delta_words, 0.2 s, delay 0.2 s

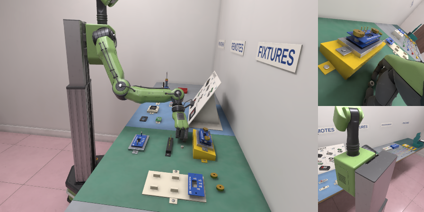R 131 478 926, -1 100 0, 13 0 -99, 12, tips 17 27 107, 18 66 108, 6 44 74, -10 40 66. Base. Camera 475, 1 31 95, 100 -4 0

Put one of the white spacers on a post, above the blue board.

R right 0 tipaway 0 close 8t500505500i500492500m500500500r500500500 B500500500
